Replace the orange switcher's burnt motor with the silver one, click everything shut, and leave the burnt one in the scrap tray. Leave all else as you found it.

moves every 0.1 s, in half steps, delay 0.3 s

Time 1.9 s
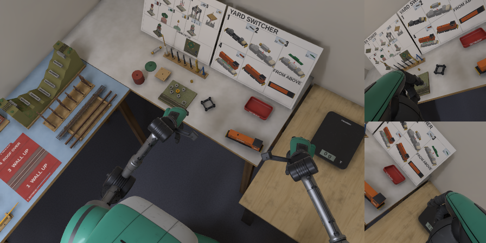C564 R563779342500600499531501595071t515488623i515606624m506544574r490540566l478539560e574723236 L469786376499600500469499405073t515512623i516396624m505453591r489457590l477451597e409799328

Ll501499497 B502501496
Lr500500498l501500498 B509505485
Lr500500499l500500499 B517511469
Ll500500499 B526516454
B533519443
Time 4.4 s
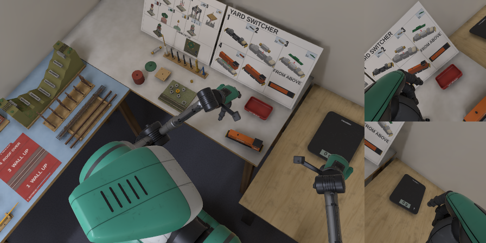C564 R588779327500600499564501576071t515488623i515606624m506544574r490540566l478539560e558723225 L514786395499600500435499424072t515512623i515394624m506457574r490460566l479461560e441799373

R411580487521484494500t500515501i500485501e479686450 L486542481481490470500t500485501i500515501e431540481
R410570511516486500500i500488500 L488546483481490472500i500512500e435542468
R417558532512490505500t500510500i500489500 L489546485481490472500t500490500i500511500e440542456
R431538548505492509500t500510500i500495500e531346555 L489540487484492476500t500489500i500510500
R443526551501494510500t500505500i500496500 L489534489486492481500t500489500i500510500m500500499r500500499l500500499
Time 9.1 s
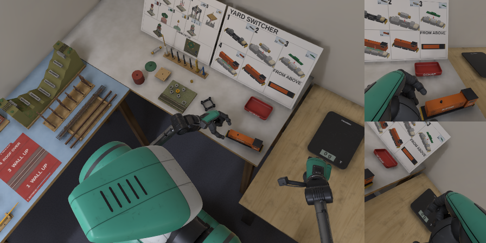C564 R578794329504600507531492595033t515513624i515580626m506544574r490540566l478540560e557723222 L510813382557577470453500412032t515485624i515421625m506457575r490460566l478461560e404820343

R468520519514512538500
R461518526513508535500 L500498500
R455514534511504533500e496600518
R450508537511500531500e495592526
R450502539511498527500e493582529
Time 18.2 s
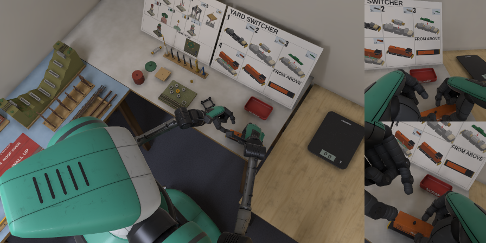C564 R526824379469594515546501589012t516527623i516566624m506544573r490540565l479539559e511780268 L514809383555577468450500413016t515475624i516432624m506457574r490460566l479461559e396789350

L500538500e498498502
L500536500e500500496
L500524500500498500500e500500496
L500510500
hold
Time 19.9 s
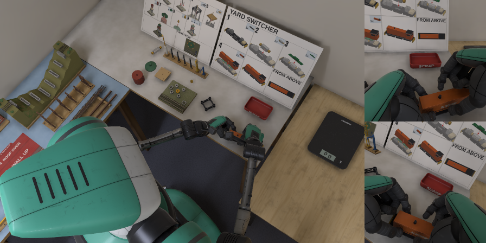C564 R526825380469594516546500589022t515521624i515573625m506544574r490540566l479539560e510780268 L516828383557577470454500411011t515471625i516434625m506457575r490460567l479461559e396789350

L504516500
L504516500
L502512500
hold
hold
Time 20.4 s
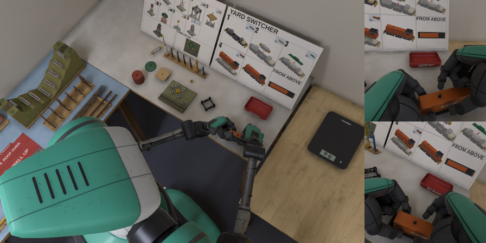C564 R526825379469594516546500589022t515521624i515573625m506544574r490540566l479539560e510780268 L517830383557577470454500411011t515473624i516436626m506457573r490460565l479461558e397789350

R504502500500496500500t500504500i500498500
R504502500500494500500t500506500i500495500
hold
R502500502500498500500t500505500i500495500
Rt500504500i500495500
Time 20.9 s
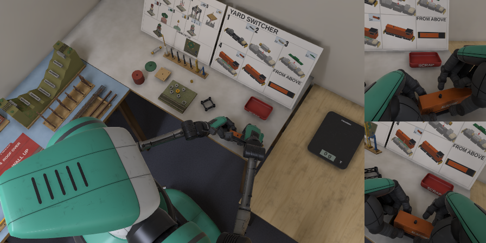C564 R526825379469594515546500589021t515522624i515572625m506544574r490540566l479539560e510780268 L517830383557576470454500411012t516474624i516437625m506457573r490460565l479461558e397789350

Rt500501500i500495500
Rt500499500i500495500
Ri500495500
R502496500t500506499i500496499
R500492500t500512497i501491497m500500497r500500497l500501498
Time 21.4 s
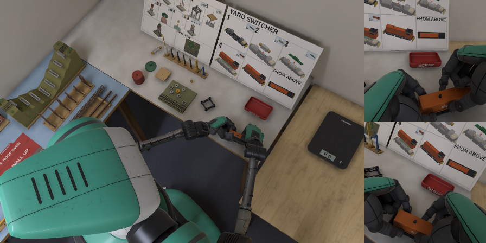C564 R526825379469594515544500590012t515527625i515564626m506544574r490540566l479539560e511780268 L517830383557576470454500411012t516474624i516437625m506457573r490460565l479461558e397789350

R500488500t501517495i502485494l501500497
R502486502i503484494m500500497r500500497l501500497
R502482502t502515496i503483494m500500497r500500497l501500497
R502486500m500500497r500500497
Rt501516496m500500497r500500497l500500498
Rm500500497r500500497l500500498
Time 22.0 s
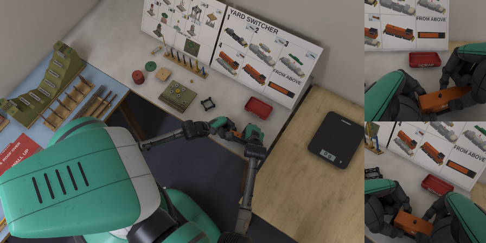C564 R526823380469594515544500590009t515529624i515563625m506544571r490540563l479539557e511780268 L517830383557576470454500411012t516474624i516437625m506457573r490460565l479461558e397789350

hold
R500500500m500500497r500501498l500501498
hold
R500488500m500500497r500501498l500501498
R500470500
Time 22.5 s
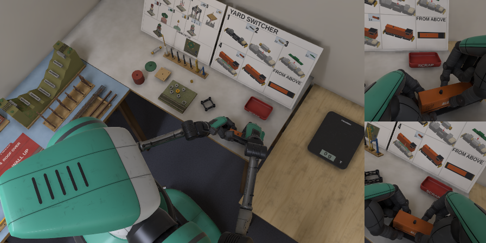C564 R526821379469594515544500590009t515529624i516562625m507544567r490540559l479539554e512779268 L517830383557576470454500411011t517473624i516437625m506457573r490460565l479461558e397789350

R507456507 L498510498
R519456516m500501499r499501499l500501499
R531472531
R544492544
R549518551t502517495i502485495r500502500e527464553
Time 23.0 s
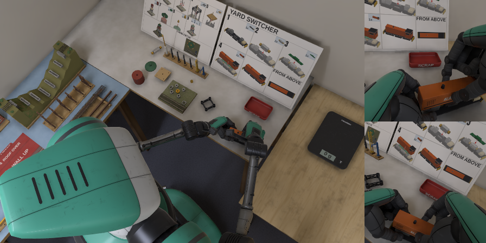C564 R526818379469594515544500590009t515529624i516562625m507544563r491541557l479541551e513779268 L517830383558576470454500411011t517473624i516437625m506457573r490460565l479461558e397789350

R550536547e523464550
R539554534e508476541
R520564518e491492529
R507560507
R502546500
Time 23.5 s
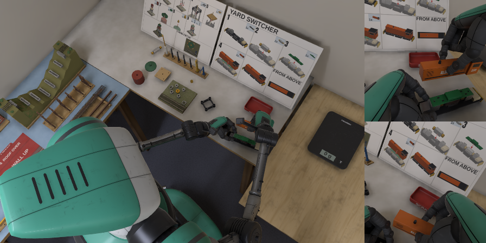C564 R536816390469594514543501590009t515529624i515562625m507545563r490543556l478542551e518772279 L517830383558576470454500411010t517472624i516437625m506457573r490460565l479461558e397789350

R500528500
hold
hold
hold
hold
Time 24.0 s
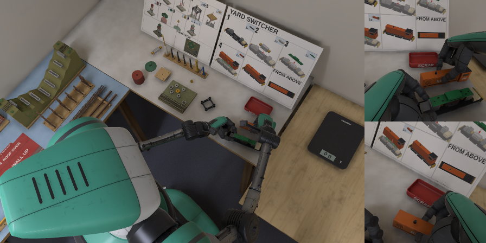C564 R539828392469594515543500590009t515529624i515562625m507545563r490543556l478542551e516771284 L517830383558576470454500411010t517472624i516437625m506457573r490460565l479461558e397789350

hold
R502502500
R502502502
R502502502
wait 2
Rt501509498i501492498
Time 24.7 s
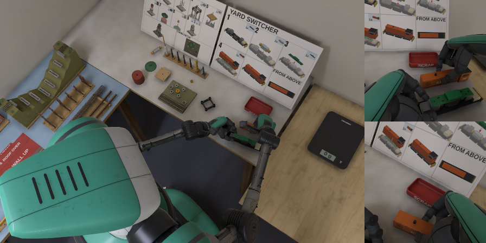C564 R539829392469594515544500590009t515529624i515562625m507545563r490543556l478542551e516771285 L517830383558576470454500411010t517472624i516437625m506457573r490460565l479461558e397789350

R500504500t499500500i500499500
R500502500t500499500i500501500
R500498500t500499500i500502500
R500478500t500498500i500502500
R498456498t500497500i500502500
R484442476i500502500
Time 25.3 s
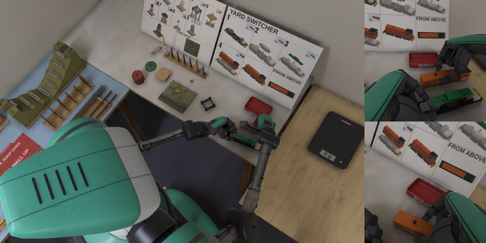C564 R539829392469594515544500590012t515527625i515564625m507545563r490543556l478542551e516771285 L517830383558576470454500411010t517472624i516437625m506457573r490460565l479461558e397789350

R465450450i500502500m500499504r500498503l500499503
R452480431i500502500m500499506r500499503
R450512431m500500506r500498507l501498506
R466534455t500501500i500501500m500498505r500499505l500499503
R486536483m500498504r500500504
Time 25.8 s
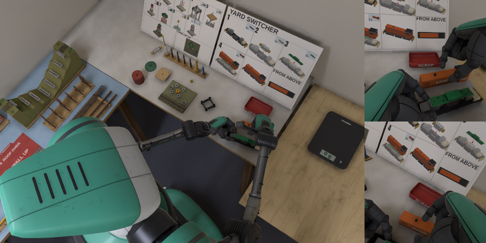C564 R534819386470594515544500590016t515524625i515567625m507544565r490542558l478541552e517773277 L517830383558576470454500411010t517472624i516437625m506457573r490460565l479461558e397789350

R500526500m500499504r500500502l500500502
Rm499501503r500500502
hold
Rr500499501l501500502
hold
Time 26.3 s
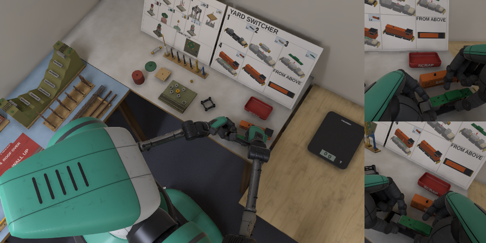C564 R529825378469594515544500590015t515525625i515569625m507542572r490541564l478539557e514778266 L517830383558576470454500411010t517472624i516437625m506457573r490460565l479461558e397789350

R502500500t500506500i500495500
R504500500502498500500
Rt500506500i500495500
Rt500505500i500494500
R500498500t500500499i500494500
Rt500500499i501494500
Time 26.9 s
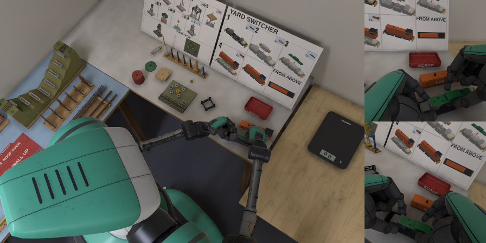C564 R529825378469594515543499590009t515530625i515565626m506543574r490540566l479539559e515778266 L517830383558576470454500411010t517472624i516437625m506457573r490460565l479461558e397789350

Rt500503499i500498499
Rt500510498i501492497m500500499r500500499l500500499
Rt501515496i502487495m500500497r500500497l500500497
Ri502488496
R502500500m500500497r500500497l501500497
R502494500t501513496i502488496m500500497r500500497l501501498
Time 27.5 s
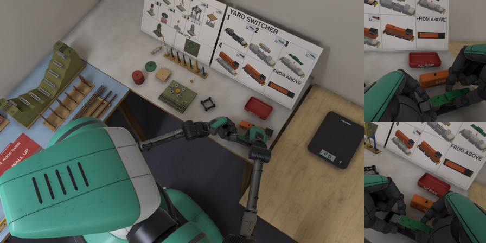C564 R529825378469594515543499590004t515532624i516560625m506543574r490540566l479539559e515778266 L517830383558576470454500411010t517472624i516437625m506457573r490460565l479461558e397789350

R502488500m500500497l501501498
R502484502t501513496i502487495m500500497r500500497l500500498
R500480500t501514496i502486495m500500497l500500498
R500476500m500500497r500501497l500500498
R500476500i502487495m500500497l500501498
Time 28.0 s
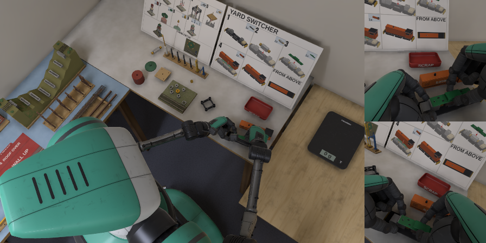C564 R529824378469594515543499590002t515534624i516559625m506544569r490540561l479540555e515778266 L517830383558576470454500411010t517472624i516437625m506457573r490460565l479461558e397789350

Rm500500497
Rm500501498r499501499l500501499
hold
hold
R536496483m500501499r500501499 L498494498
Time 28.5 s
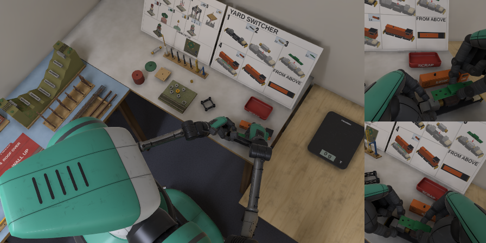C564 R529819378469594515543499590002t515534624i516559625m506544564r491541557l479541552e516777265 L517830383558576470454500411010t517472624i516437625m506457573r490460565l479461558e397789350

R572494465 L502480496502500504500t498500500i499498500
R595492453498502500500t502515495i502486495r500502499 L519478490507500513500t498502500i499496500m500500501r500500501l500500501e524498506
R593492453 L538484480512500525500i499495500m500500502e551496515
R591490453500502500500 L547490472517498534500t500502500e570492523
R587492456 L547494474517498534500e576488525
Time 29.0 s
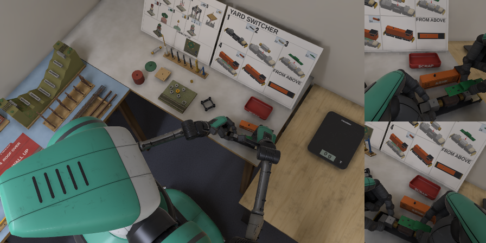C564 R538818373469594515543500590003t515534624i516559625m506546563r490542556l478541551e518776263 L517828383556577471454500411010t515472624i515436625m506457573r490460565l479461558e397789350

R555494471500502500500 L540498478515498530500e568484527
R523498488 L532502483512500523500e556482526
Rt502516495 L517502492509500513500e532488517
L504500498504500504500
R498498502
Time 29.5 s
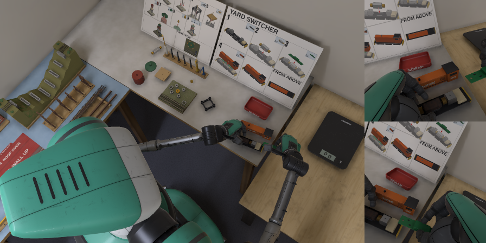C564 R557817364469594515544500590003t515534624i516559625m506546562r490543556l478541551e525771259 L526827378536591481455500411015t515474624i515432625m506457575r490460566l478461559e413787355

hold
hold
hold
L500502500t500497500i500503500
L500502500500498502500t500495500i500505500e503496510
L500502500t500495500i500505500e503496512
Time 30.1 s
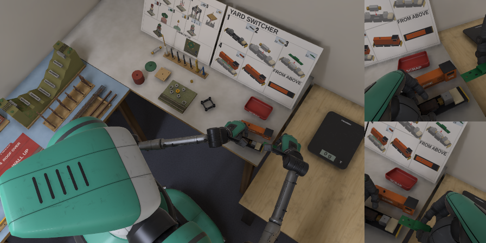C564 R557816364469594515544500590003t515534624i516559625m506546562r490543556l478541551e525771259 L528828377531594485455500411015t515474624i515432625m506457575r490460566l478461559e417785357

Lt500496500i501506500
Lt500496500i501506500
Lt500496500i501506500
Lt500500499i500502499
L500496500t501495499i501506498m500500499
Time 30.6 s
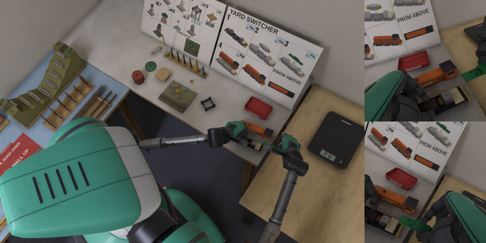C564 R557816364469594515544500590003t515534624i516559625m506546562r490543556l478541551e525771259 L528828377530594485456500410006t515468624i516439626m506457575r490460566l478461559e417785359

L500478500t501491497i502510496m500500497r500500497l501499498e500494516
L504456504t501488496i502511496e502486536
L513452529500504500500m500500497r500500497l501499497e511476553
L523462556498506500500i501511497m500500497r500500497e521470552
L532478580498510500500t501489497m500500497r500500497l500500498
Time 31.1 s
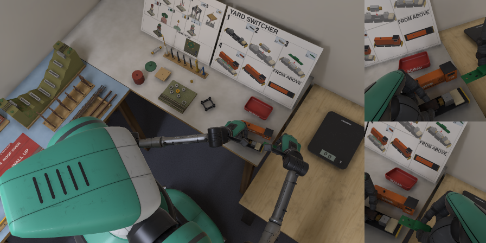C564 R557816364469594515544500590003t515534624i516559625m506546562r490543556l478541551e525771259 L528825377530594485456500410004t515468624i516441625m506456573r490460564l479461558e417784360

R500500500 L538490588500510500500m500500497r500500497l500500498
L537498592500512500500
L537498590500512498500i502511496m500500497r500499497l500499498
L537498592500510498500
L536498586500510498500m500500497l500499498
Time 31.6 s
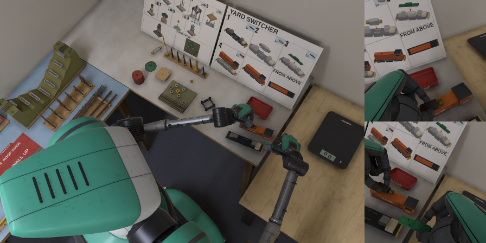C564 R557816364469594515544500590003t515534624i516559625m506546562r490543556l478541551e525771259 L535819394529594483450499413003t515467624i516441626m507456568r490460560l479460554e423777371

L523498556
L510498523m500499497r500499499l500499498
hold
hold
Lr499499499
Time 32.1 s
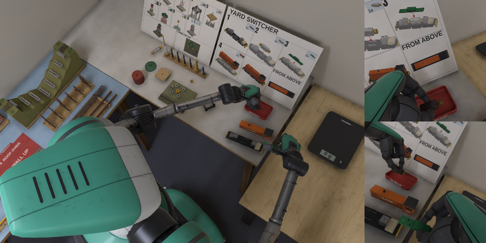C564 R557817364469594515544500590003t515534624i516559625m506546562r490543556l478541551e525771259 L543819412528594480443499418004t515467624i516441625m507456565r490459557l478459552e433768377

L505512507502500500500
L516532520502504500500
L520544522
L515542515
L505536507
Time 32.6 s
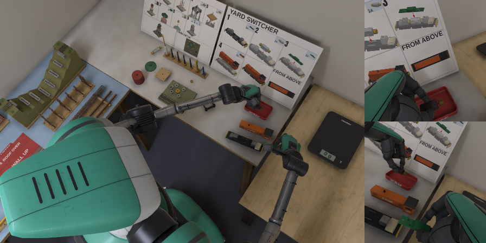C564 R557816364469594515544500590003t515534624i516559625m506546562r490543556l478541551e525771259 L544821413528594481443500418004t515467624i516441625m507455563r490458556l478458551e434767377

L500532502
L500524500
L500512500
hold
hold
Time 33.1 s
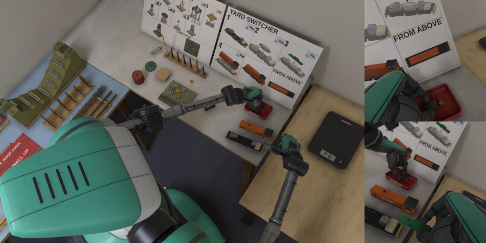C564 R557816364469594515544500590003t515534624i516559625m506546562r490543556l478541551e525771259 L546831416528594480442500419004t515467624i516441625m507455563r490458556l478458551e442763375

hold
L498500500t502491498i501508498r500499500
L500502500t500497499i500503499
Rt502516494 L500500500t500501500i500499500r500501500
L500494500t500502500r500501500
L500474500t500502500i500498500
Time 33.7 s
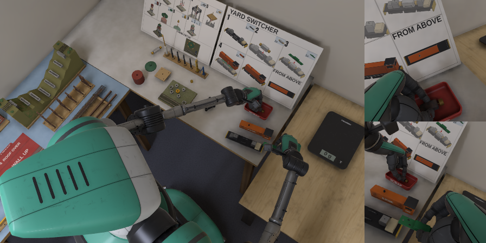C564 R557816364469594515544500590003t515534624i516559625m506546562r490543556l478541551e525771259 L546832416528594480442500419004t515467624i516441626m507455563r490457556l478458551e443763374

L494454501t500502500i500498500
L463440510500492498500t500505500i499493500m500500502r500500501l500501501
L426442519500482498500t500504500r500502503e404538533
L399458524498474496500m500501507r500501506l501502505
L389476525498472496500m500501504r500501504l501501503
